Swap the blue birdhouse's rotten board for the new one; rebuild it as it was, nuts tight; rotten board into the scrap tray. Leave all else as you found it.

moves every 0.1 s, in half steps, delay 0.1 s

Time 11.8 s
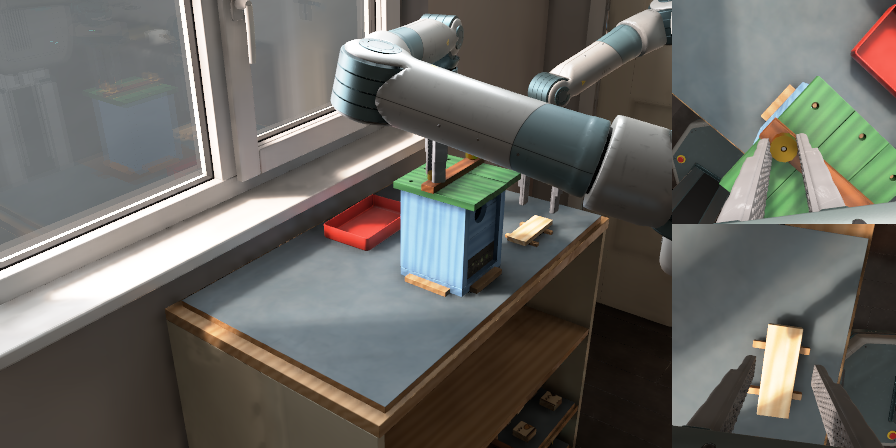C528 R608687620499600500576500435063e683589649 L543643568500600500461500592029e512570489

L500498496500346500500e510472502
L499498494500348500500
L501498493500348500500
L501498493500346500500e514464502
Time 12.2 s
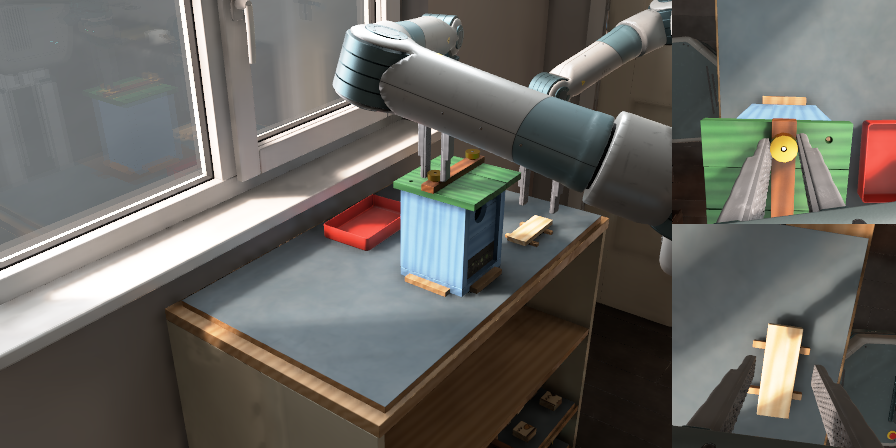C528 R608687620500600500576500435063e683589649 L543643568500600500405500532029e513566488

L502498495500346500500
L502498495500346500500
L502498495500346500500
L502498495500346500500e519464507
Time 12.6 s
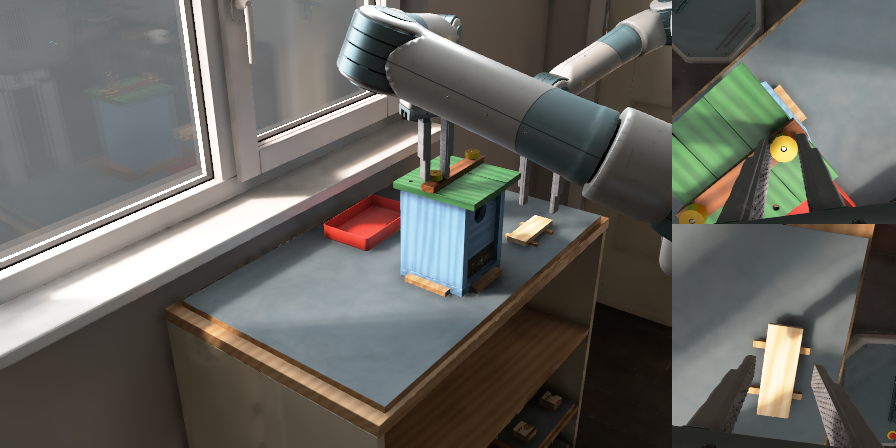C528 R608687620500600500576500435063e683589648 L542643568500600500414500449029e515559489

L502498495500344500500
L504498494500342500500
L504498494500340500500e528454509
L505498496502340499500
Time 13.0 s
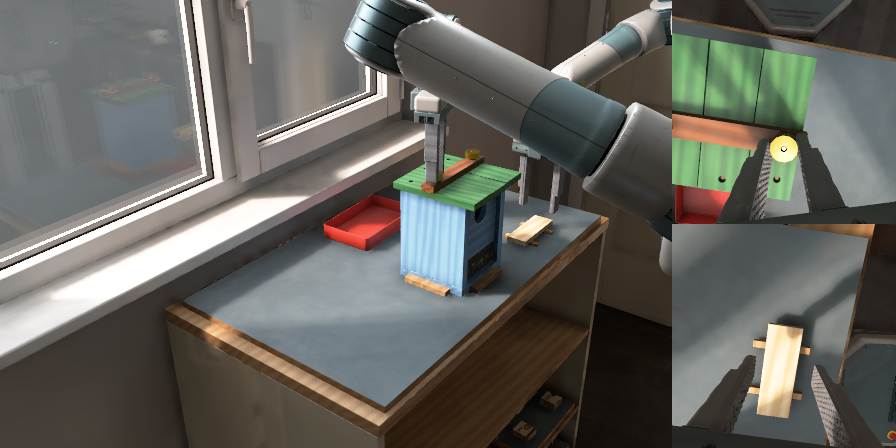C528 R608687620499600500576500435063e683589648 L542643568499600500483500401029e519553489

L505498496502338499500
L503498496500358500500
L503498496500402500500
hold
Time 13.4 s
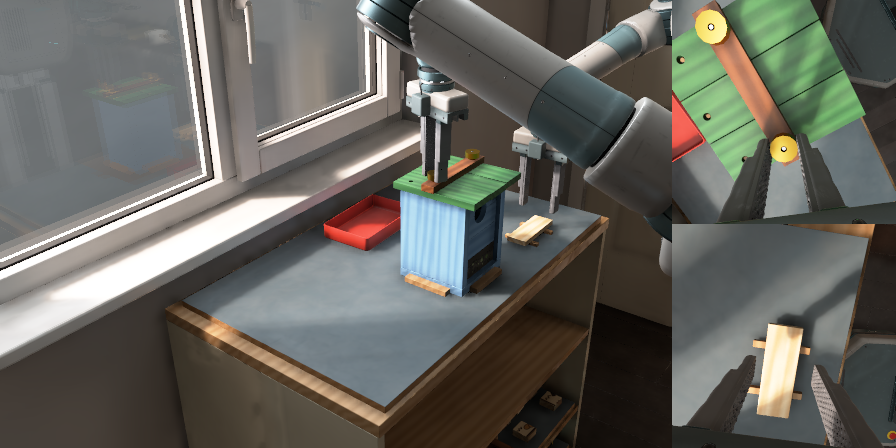C528 R608687620500600500576500435063e683590648 L542643568500600500557500418029e523546490

hold
hold
hold
L503498496500550500510
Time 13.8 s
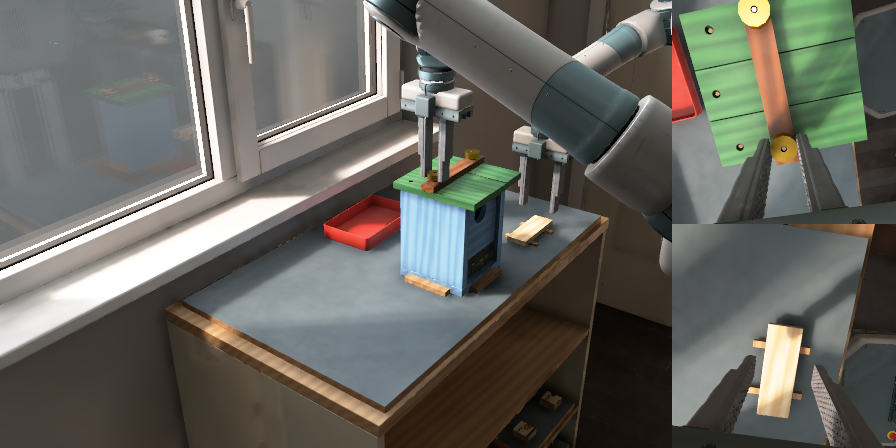C528 R608687620500600500576500435063e683590648 L542643568500600500573500432029e524545490

L503498496500600500509
L501498497500640500500
L498498496500654500500e470550497
L499500498500658500500
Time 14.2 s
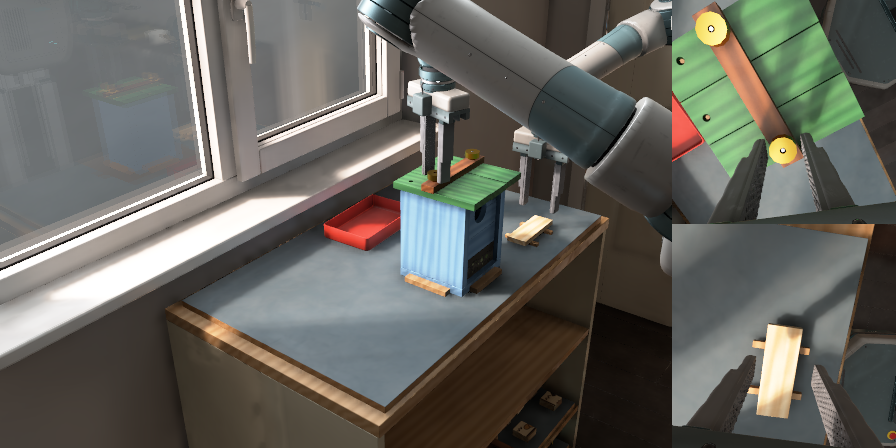C528 R608687620499600500576500435063e683590648 L543643568500600500529500404038e520551489

L501498497500660500500
L501498497500658500500
L501498497500656500500
L501498497500654500500e482542500
